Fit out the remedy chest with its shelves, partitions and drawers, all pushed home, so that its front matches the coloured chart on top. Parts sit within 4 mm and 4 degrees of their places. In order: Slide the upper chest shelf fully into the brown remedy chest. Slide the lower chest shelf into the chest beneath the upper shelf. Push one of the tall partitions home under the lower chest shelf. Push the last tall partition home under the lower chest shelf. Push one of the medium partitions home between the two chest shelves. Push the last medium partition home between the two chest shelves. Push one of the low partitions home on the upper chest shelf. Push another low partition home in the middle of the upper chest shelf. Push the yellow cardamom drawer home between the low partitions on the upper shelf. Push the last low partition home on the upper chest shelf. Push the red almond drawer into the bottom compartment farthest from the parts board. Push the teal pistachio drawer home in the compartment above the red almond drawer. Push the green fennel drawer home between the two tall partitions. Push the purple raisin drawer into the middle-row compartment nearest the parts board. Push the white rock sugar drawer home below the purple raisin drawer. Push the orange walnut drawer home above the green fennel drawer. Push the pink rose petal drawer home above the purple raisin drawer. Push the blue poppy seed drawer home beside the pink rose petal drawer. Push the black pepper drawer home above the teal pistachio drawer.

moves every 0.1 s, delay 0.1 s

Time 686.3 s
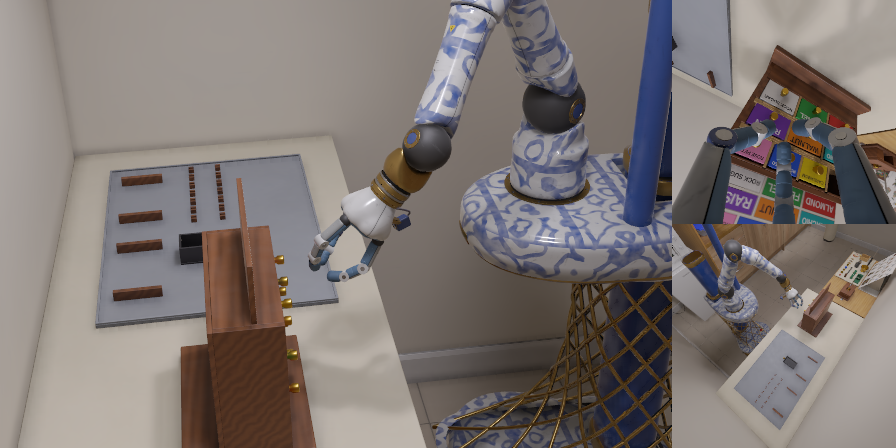C530 R480718596438578492513500401023t500481646i517510646m483510646e555615650

R466516547501500492500
R465515548501499493500
R465515548501499495500
R464516549501500496500
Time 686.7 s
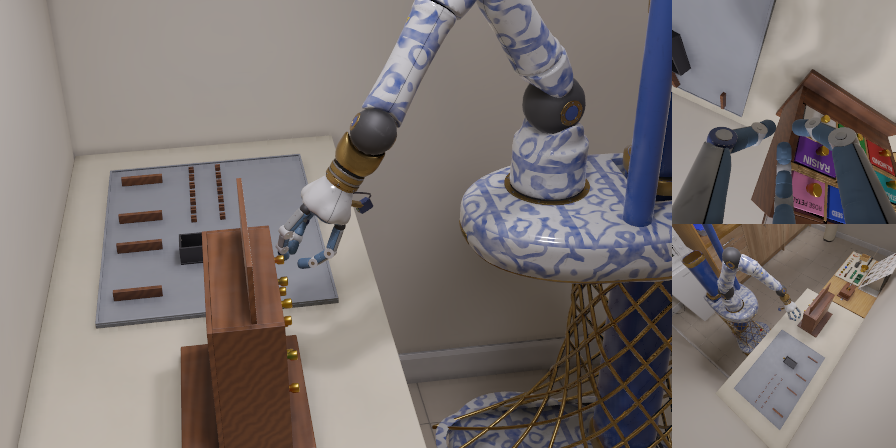C530 R466726617448585493514500401023t500481646i517510646m483510646e544617660

R465516549500500497500
R465516549
R466515548
R466516548500499502500
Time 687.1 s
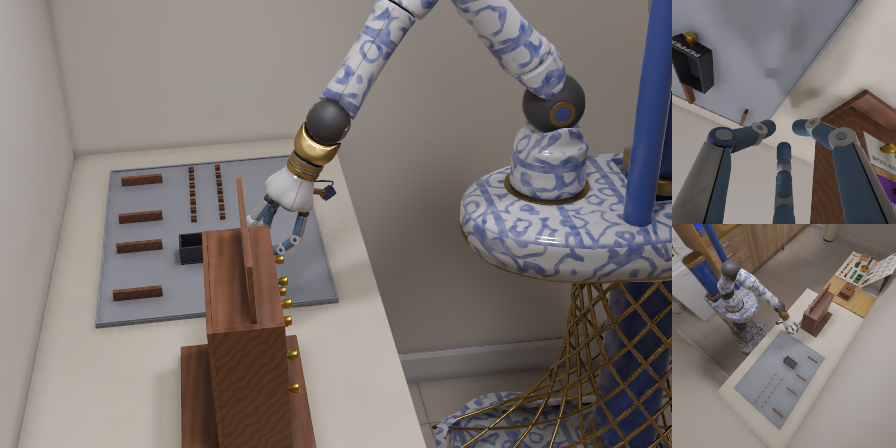C530 R452733639452587492514499401023t500481646i517510646m483510646e533623673

R466516548500499503500
R467515547500500504500
R470514544499500505500
R476514535499500504500
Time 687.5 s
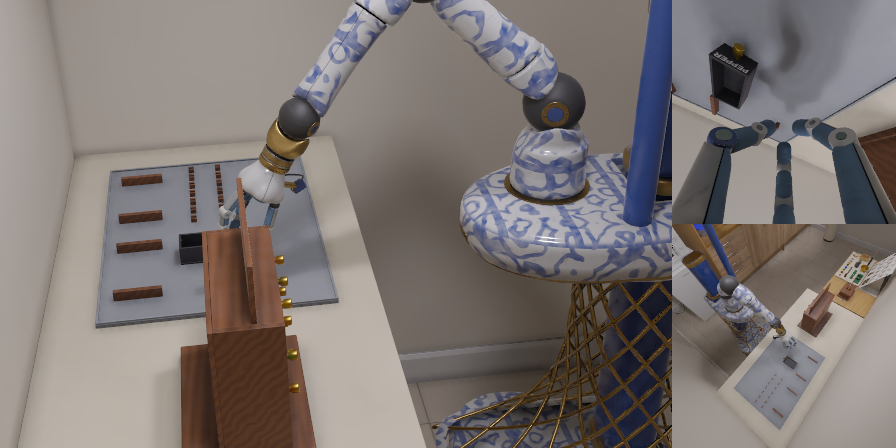C530 R438740661448585492515499401023t500481646i517510646m483510646e525632686

R482514526500500503500
R489517515500500502500
R495518507
R498511503500500501500
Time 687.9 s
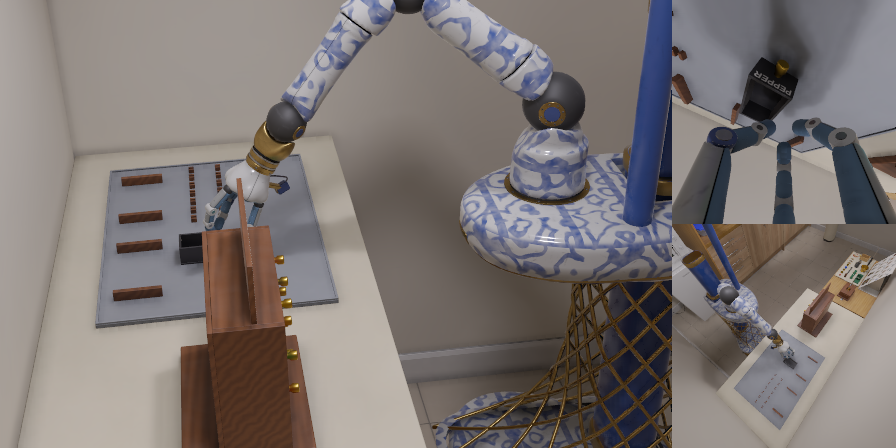C530 R431748671445583491515499401023t500481646i517510646m483510646e520638689

hold
hold
hold
hold
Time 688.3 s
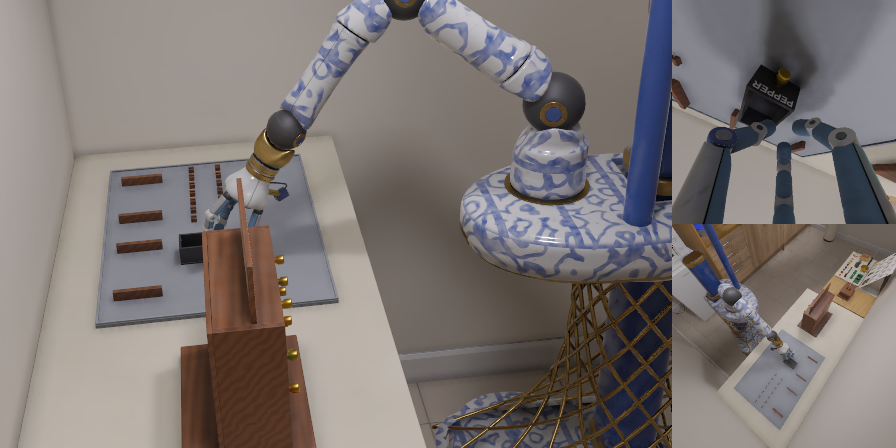C530 R431750671445583491515499401023t500481646i517510646m483510646e520638687

R499505501500501500500
R498510501
R498512500501501501500
R500511501t500502500i498499500m501499500
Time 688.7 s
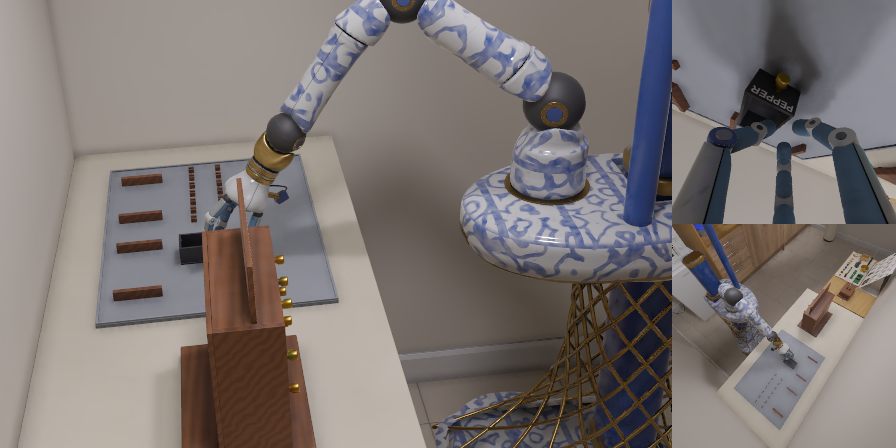C530 R430753672445583492514499401023t500481646i517510646m483510646e518640683

R500509500t500504500i496498500m503498500
R500507501t500504500
R500505501t500504500i496498500m504498500
R500503499t500504500i496498500m504498500
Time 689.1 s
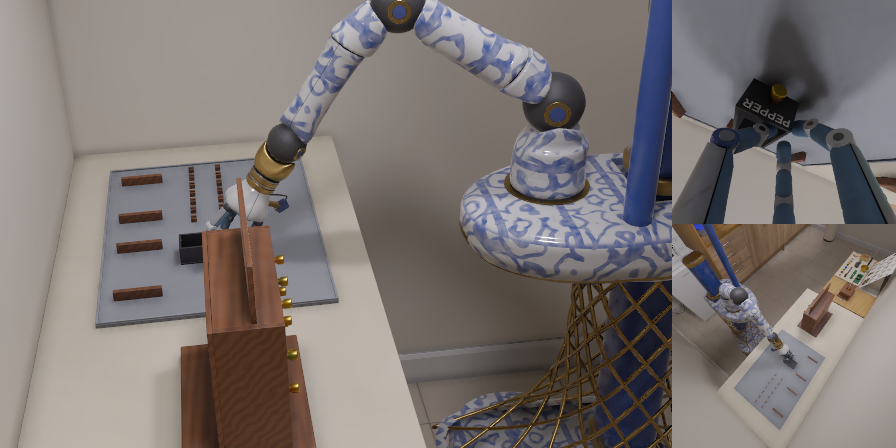C530 R430756672444582492514500401016t500484646i514508646m486508646e517642679

Rt500504500i496498500
Rt500504500i496497500m504498500
Rt500504500i496497500m504498500
Rt500499500i496497500m504498500
